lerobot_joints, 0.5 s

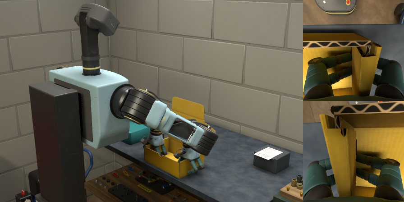R joints 54 25 -79 81 56 -84 -32, 470 -112 848, -1 -9 -100, 3 100 -9, 5, tips 19 -11 108, 19 10 109, -19 10 109, -19 -10 108. L joints 59 27 -87 84 61 -80 -32, 464 119 848, -1 9 -100, 3 100 9, 5, tips 19 13 108, 19 -9 108, -19 -8 109, -19 12 108. Torso joints 799. Base. Camera -670 -1120 1669, 64 71 -30, 74 -67 -1
{"right_j1.pos": 53.7, "right_j2.pos": 24.6, "right_j3.pos": -79.2, "right_j4.pos": 80.9, "right_j5.pos": 55.7, "right_j6.pos": -84.4, "right_j7.pos": -32.0, "right_grip.pos": 4, "right_thumb_x.pos": 18.6, "right_thumb_y.pos": -10.5, "right_thumb_z.pos": 108.1, "right_index_x.pos": 18.6, "right_index_y.pos": 10.2, "right_index_z.pos": 108.7, "right_middle_x.pos": -18.6, "right_middle_y.pos": 10.3, "right_middle_z.pos": 108.9, "right_ring_x.pos": -18.6, "right_ring_y.pos": -10.4, "right_ring_z.pos": 108.4, "left_j1.pos": 58.7, "left_j2.pos": 27.3, "left_j3.pos": -87.0, "left_j4.pos": 83.6, "left_j5.pos": 60.7, "left_j6.pos": -80.4, "left_j7.pos": -32.3, "left_grip.pos": 5, "left_thumb_x.pos": 18.6, "left_thumb_y.pos": 12.6, "left_thumb_z.pos": 107.5, "left_index_x.pos": 18.6, "left_index_y.pos": -8.8, "left_index_z.pos": 108.0, "left_middle_x.pos": -18.6, "left_middle_y.pos": -8.4, "left_middle_z.pos": 108.6, "left_ring_x.pos": -18.6, "left_ring_y.pos": 12.5, "left_ring_z.pos": 107.8, "t1.pos": 798.6, "forward.pos": 0.0, "left.pos": 0.0, "turn_left.pos": 0.0}

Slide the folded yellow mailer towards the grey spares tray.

{"right_j1.pos": 60.5, "right_j2.pos": 3.5, "right_j3.pos": -76.8, "right_j4.pos": 43.1, "right_j5.pos": 57.8, "right_j6.pos": -78.6, "right_j7.pos": -49.1, "right_grip.pos": 0, "right_thumb_x.pos": 18.6, "right_thumb_y.pos": -6.2, "right_thumb_z.pos": 105.0, "right_index_x.pos": 18.6, "right_index_y.pos": 2.7, "right_index_z.pos": 102.9, "right_middle_x.pos": -18.6, "right_middle_y.pos": 2.6, "right_middle_z.pos": 103.1, "right_ring_x.pos": -18.6, "right_ring_y.pos": -3.5, "right_ring_z.pos": 103.4, "left_j1.pos": 61.7, "left_j2.pos": 20.6, "left_j3.pos": -83.3, "left_j4.pos": 59.8, "left_j5.pos": 64.7, "left_j6.pos": -76.9, "left_j7.pos": -48.8, "left_grip.pos": 0, "left_thumb_x.pos": 18.6, "left_thumb_y.pos": 10.4, "left_thumb_z.pos": 106.1, "left_index_x.pos": 18.6, "left_index_y.pos": -3.1, "left_index_z.pos": 103.3, "left_middle_x.pos": -18.6, "left_middle_y.pos": -1.8, "left_middle_z.pos": 103.5, "left_ring_x.pos": -18.6, "left_ring_y.pos": 6.5, "left_ring_z.pos": 103.6, "t1.pos": 798.6, "forward.pos": 0.0, "left.pos": 0.0, "turn_left.pos": 0.0}
